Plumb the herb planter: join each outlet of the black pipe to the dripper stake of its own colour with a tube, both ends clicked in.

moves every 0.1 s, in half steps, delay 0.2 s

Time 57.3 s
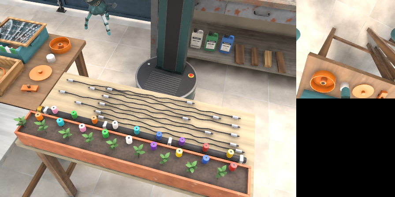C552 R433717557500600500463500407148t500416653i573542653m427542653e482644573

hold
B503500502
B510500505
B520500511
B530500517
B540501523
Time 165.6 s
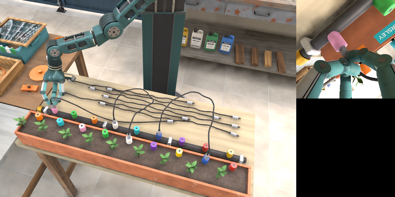C552 R393727425493560421521423440010t500517634i510506650m490506650e460666483

Rt500499500
Rt500499501
hold
Ri457475448
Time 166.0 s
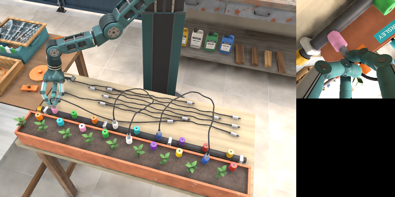C552 R393727425493560420521423440011t500518632i510506651m491505650e461666483

Rt500499501i458476451m541476451
R497502500t500492506i467481471m532482471
Rt500480516i485491493m514492493
R497500502t500469517i503502501m495503501
R498498511t500469513i510506502m489507502
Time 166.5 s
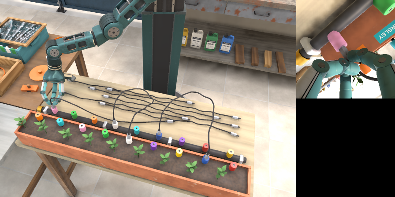C552 R393727425493560420521423440007t500512637i510506651m491505650e461666483

R501492532t500472511i511507501m489507501
R506484552503500500500i508504501m493504501
R519480568508494501500i502501500m498501500
R538484573518488504500
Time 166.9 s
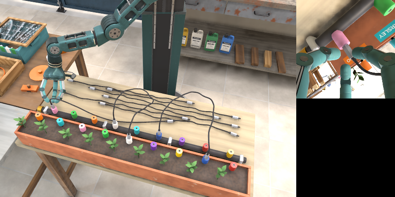C552 R393726430493561421520423439027t500480652i520511653m481511652e462669485

R567500562535478511500t500499500
R591514547551472515500
R611522533559472514500
R624524524561474515500
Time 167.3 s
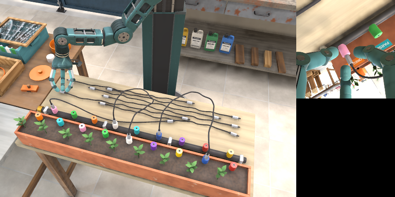C552 R404724444498575434532438429030t500478653i520512653m480512652e471678490

R632524522559474517500
R637524522555474517500
R637522519551472520500
R637518519547466520500
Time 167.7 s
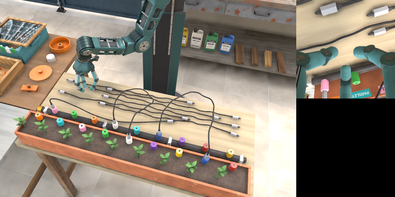C552 R430730450497596471552477417030t500477653i520512653m480512652e491689487

R633514517541460519500
R630512512536456519500
R622510508531452515500
R612510505527448513500
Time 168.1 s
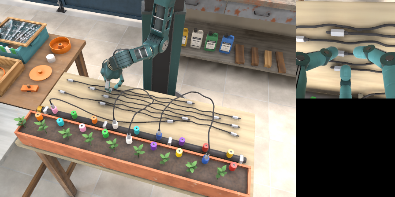C552 R459733455485599502572512432030t500477653i520512653m480512652e513695494

R603510499523446511500
R601508493520444510500
R598506486517442510500
R599504480514440509500
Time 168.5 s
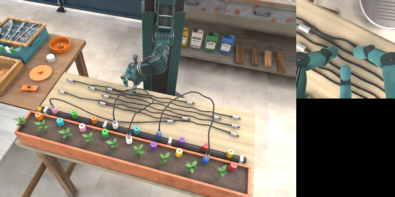C552 R483735455471595513589531468030t500477653i520512653m480512652e522697506

R600504477511440509500
R602504473507440510500
R606506472504442512500
R614506474501444514500
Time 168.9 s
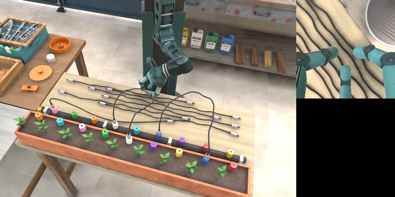C552 R504735451458591506590541512030t500477653i520512653m480512652e520697510

R624504474493446517500
R632506471486450518500
R634510470477456516500
R621514466473468514500
